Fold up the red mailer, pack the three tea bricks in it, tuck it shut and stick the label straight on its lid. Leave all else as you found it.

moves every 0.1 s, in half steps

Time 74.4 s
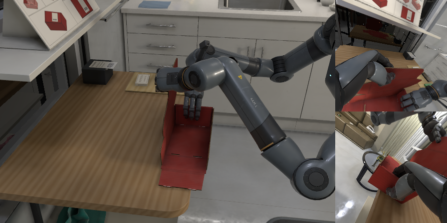C532 R527674525494594467484466407017t516534622i525568624m506569624r485569621e617650574 L503622490513557581599496487000t518455621i524442624m506441624r486440621e584643402

R500496506479500503500t502514496m500495499
R500498503497500500500t503515495i499488497m500494498r500496499
R499500498516500497500t503517494i499486496m500493498
R499500496530500495500t503518494m500492498
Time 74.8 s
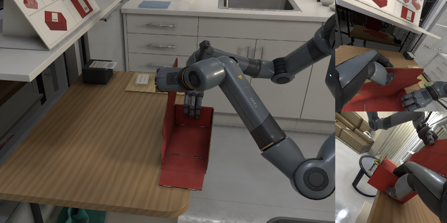C532 R527674526493592461484460410017t516534622i525568625m506569624r485569621e617650573 L503622490513557581599496487000t518456621i524442624m506441624r486440621e584643402

R498502494537500494500
R498506494539500493500t503521492i499485496
R498510494539500493500t504522491m500493498
R499514496539500493500t504524490i499485495
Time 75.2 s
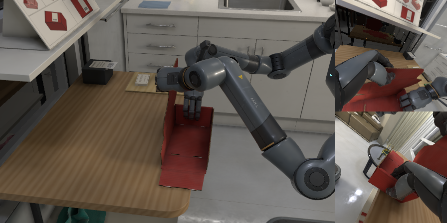C532 R527673525497599486483486402016t516534623i525566624m506567624r486567620e612646575 L504622490513557581599496487000t518456621i524442624m506441624r486439621e584643402

R497516497540500491500
R497520497540500491500t504527489r500498500
R499522498542500493500t504529487i499486496e471488485
R498524501539500493500
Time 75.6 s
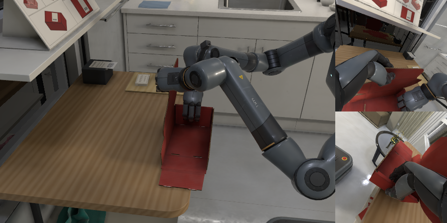C532 R526674524502599513483513402017t516531624i525564623m506566623r486565620e605642573 L504622490513557581599496487000t518456621i524442624m506441624r486439621e584643402

R500524506526500493500
Rt504532486i499484496m500491498r500498500
hold
hold
